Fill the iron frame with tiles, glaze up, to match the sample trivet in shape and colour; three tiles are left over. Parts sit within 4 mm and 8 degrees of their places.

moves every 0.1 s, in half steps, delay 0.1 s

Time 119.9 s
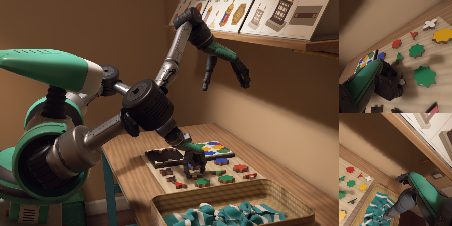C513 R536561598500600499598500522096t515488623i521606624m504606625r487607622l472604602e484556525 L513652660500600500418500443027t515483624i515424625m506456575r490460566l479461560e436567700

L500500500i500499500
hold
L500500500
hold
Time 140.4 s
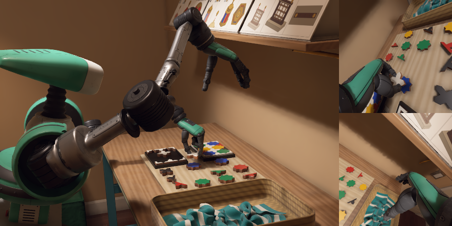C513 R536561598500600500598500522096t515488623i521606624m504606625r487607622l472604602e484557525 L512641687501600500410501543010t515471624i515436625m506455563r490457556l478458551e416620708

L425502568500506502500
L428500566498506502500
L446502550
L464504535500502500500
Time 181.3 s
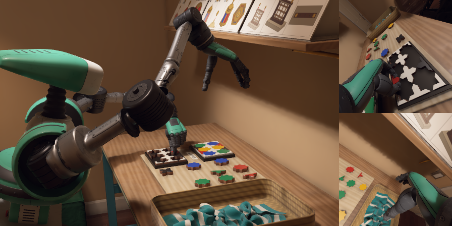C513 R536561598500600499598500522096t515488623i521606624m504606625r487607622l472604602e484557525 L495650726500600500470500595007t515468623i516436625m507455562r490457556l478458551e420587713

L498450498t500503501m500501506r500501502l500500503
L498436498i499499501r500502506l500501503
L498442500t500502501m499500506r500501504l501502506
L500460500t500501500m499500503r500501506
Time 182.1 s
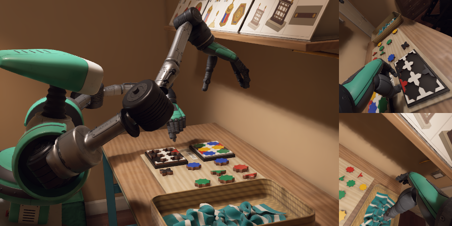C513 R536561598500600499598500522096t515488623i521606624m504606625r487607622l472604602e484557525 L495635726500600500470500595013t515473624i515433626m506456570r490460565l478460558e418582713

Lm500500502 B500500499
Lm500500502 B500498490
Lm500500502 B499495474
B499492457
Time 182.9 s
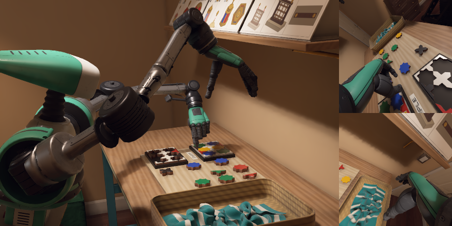C513 R537561565500600500600500503096t515488623i521606624m504606625r487607622l472604602e473557506 L520635698500600500489500599013t515473624i515433626m506457574r490460566l478461559e439582701

B499493461
B500496479
hold
hold
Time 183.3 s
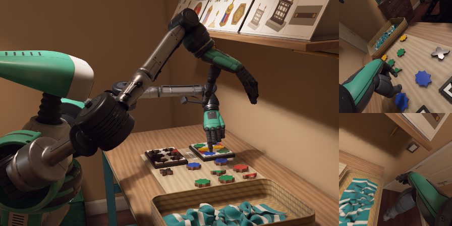C513 R534561548500600500600500494096t515488623i521606624m504606625r487607622l472604602e463557493 L530635682500600500498500600013t515473624i515433626m506456574r490460566l478461559e453582691

hold
hold
hold
hold
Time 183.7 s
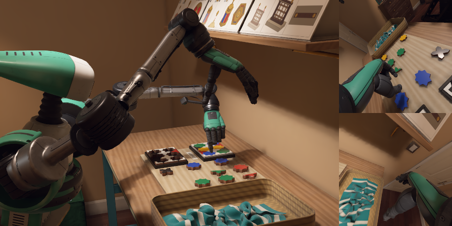C513 R534561548500600500600500494096t515488623i521606624m504606625r487607622l472604602e463557493 L530635683500600500498500600013t515473624i515433626m506456574r490460566l478461559e453582691

hold
L505502495500492500500
L512502488500480500500
L519504480500468500500
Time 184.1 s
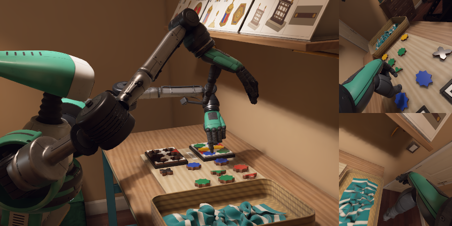C513 R534561549500600500600500494096t515488623i521606624m504606625r487607622l472604602e463557493 L531636682500600500494500600013t515473624i515433626m506456574r490460566l478461559e453582692

L524506473500458500500
L529508468500448500500
L532510466500442500500
L536510463500440498500
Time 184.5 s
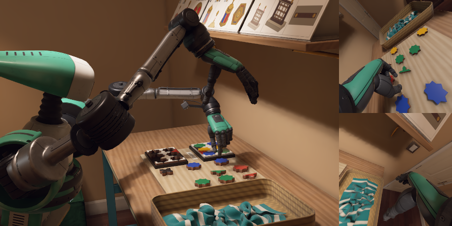C513 R534561549500600500600500494096t515488623i521606624m504606625r487607622l472604602e463557493 L537637676499600500461499592013t515473624i515433626m506456574r490460566l478461559e449582694

L536510461500440498500
L536510461500438498500
L536510463500438498500
L536510463500438498500
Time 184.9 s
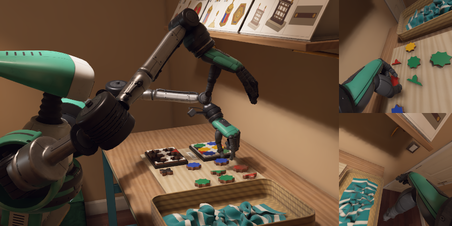C513 R534561549500600500600500494096t515488623i521606624m504606625r487607622l472604602e463557493 L545640668499600500424499565013t515473624i515433626m506456574r490460566l478461559e446581695

L536510463500438500500
L538510461500438500500
L538510461502438498500e538460465
L536510463502438498500e545460455
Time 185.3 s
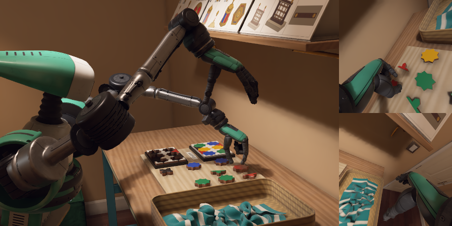C513 R534561549500600499600500494096t515488623i521606624m504606625r487607622l472604602e463557493 L553642660499600500403499524013t515473624i515433626m506456574r490460566l478461559e450574692

L536510465502440500500e551456442
L533508468502446500500
L529506470502452498500
L520506478502462498500e536496461
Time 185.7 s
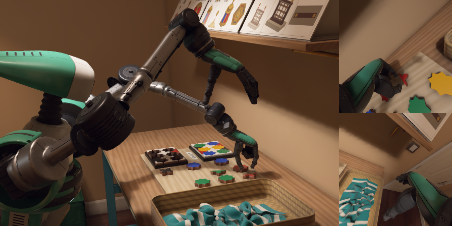C513 R534561548500600500600500494096t515488623i521606624m504606625r487607622l472604602e463557493 L560645652500600500402500482013t515473624i515433626m506456574r490460566l478461559e460566680

L514502485500474500500e523512482
L507502495500488500500e513510492
hold
hold
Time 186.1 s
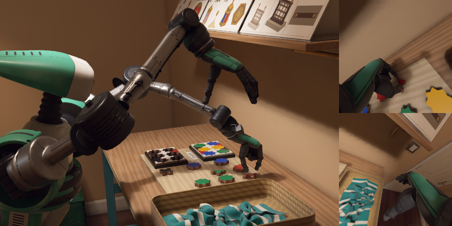C513 R534561549500600500600500494096t515488623i521606624m504606625r487607622l472604602e463556493 L563646649500600500406500467013t515473624i515433626m506456574r490460566l478461559e466567675

hold
hold
L499502494500498500500
L498506490
L499508492
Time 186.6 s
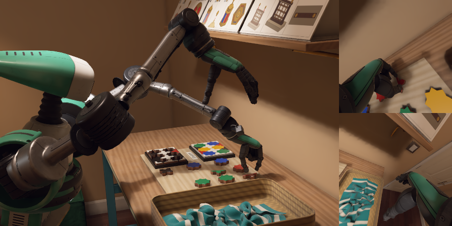C513 R534561549500600500600500494096t515488623i521606624m504606625r487607622l472604602e463557493 L563646649500600500406500466013t515473624i515433626m506456574r490460566l478461559e466567674

L500510498
L500520500
L500528500t500498500i500504500
L500522500t500496500i500506500
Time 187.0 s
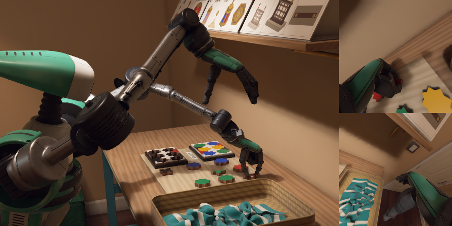C513 R534561549500600500600500494096t515488623i521606624m504606625r487607622l472604602e463557493 L563650648500600500406500466013t515473624i515434626m506456574r490460566l478461559e467567674

Lt500496500i500506500
L500500500t500496500i501507500
Lt500496500i501507500
Lt499500500i501503499
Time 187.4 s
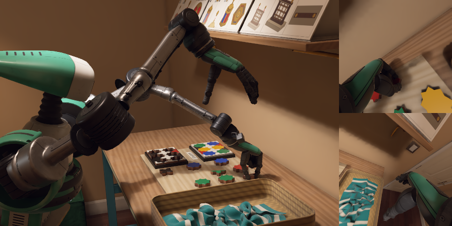C513 R534561549500600500600500494096t515488623i521606624m504606625r487607622l472604602e463557493 L563652648500600500406500466006t515469624i516440626m506456574r490460566l478461559e468569673

Lt500496498i501506497m500500499
Lt501491497i502510496m500500497r500500497l501500498
Lt501487496i501511496
L500496500m500500497r500500497l501499497
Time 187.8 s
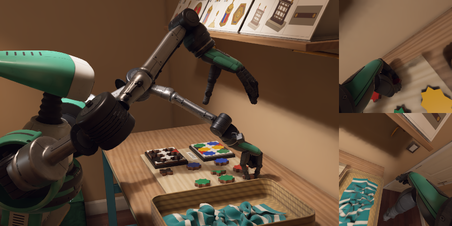C513 R534561549500600500600500494096t515488623i521606624m504606625r487607622l472604602e463557493 L563652648500600500406500466005t515469624i516442625m506456572r490460564l479461558e468569673

L498482500m500500497r500500497
L496468503t502489497m500500497l501500498
L487464508500494500500m500500497r500500497l500500498
L473468517500486500500
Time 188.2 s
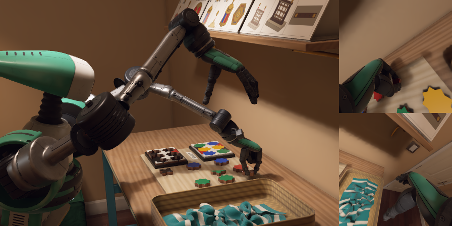C513 R534561549500600500600500494096t515488623i521606624m504606625r487607622l472604602e463557493 L563648648500600500406500466004t515469624i516442625m506456569r490460561l479460556e467567674

L454474529500478500500m500500497r500499497l500500498
L440478541500470502500
L428486550500464502500m500500497r500499498l500499498
L418494555500458502500
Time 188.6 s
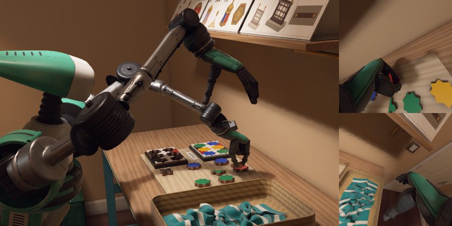C513 R534561549500600500600500494096t515488623i521606624m504606625r487607622l472604602e463557493 L552642656500600500414500448005t515469624i516442625m507456566r490459558l479460553e460563680

L415500558500456502500m500499498r499499498
L415502558500456502500
L413502558500456502500m500499499r500499499l500499499
L413502560500456502500
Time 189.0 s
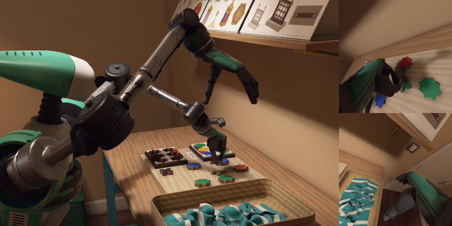C513 R534561549500600500600500494096t515488623i521606624m504606625r487607622l472604602e463557493 L533642668501600500435500424005t515469624i516442625m507455563r490458556l478459552e448564689

L413502560500456502500
L417500558500458502500
L433500545501466504500
L449502534501474504500
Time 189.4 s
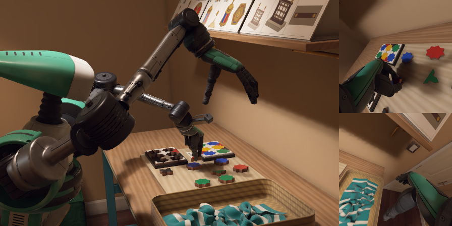C513 R534561549500600500600500494096t515488623i521606624m504606625r487607622l472604602e463557493 L516641681501600499462500407005t515469624i516442625m507455563r490458556l478458551e434573698

L457502532502478502500
L457502530500478502500
L454502529500478502500
L449504532500476502500
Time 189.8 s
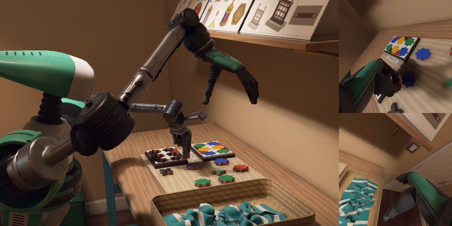C513 R534561548500600500600500494096t515488623i521606624m504606625r487607622l472604602e463557493 L507641687501600499478499402005t515469624i516442625m507455563r490458556l478458551e425593703

L444506539501472504500e463544497
L444502539503472504500e461486507
L446500538503474504500e459468509
L448500538500474502500e457466508
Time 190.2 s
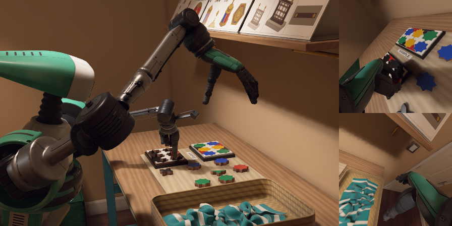C513 R534561548500600500600500494096t515488623i521606624m504606625r487607622l472604602e463557493 L495642695501600500498500400005t515469624i516442625m507455563r490458556l478458551e418608702

L448500538500472502500e458470505
L444506539500470502500e456474504
L442508541502470502500e453480500
L451514533502476502500e463494497
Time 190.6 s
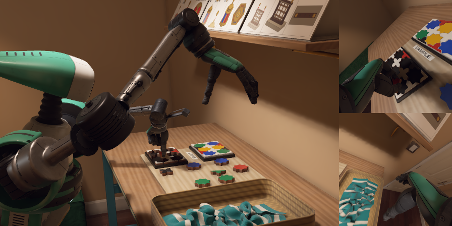C513 R534561549500600500600500494096t515488623i521606624m504606625r487607622l472604602e463557493 L483643703501600499519499402005t515469624i516442625m507455563r490458556l478458551e408602703

L467514522500484500500
L484510511500492502500
hold
hold
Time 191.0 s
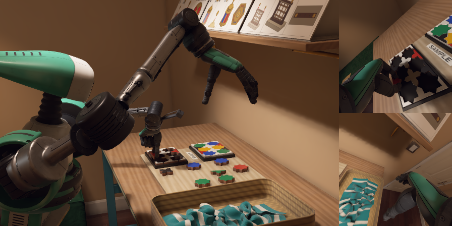C513 R534561549500600500600500494096t515488623i521606624m504606625r487607622l472604602e463557493 L477645707500600500529500404005t515469624i516442625m507455563r490458556l478458551e401602702

hold
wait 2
L502502498
L504504497500502500500
L502506500
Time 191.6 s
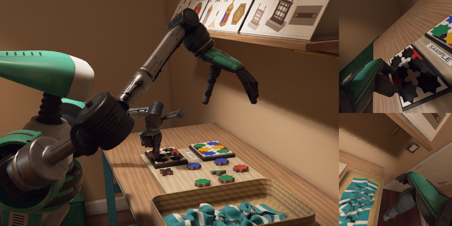C513 R534561549500600500600500494096t515488623i521606624m504606625r487607622l472604602e463557493 L477645707500600500529500404005t515469624i516442625m507455563r490458556l478458551e402602703

L500510500
L498512500
L498510500
L500510500
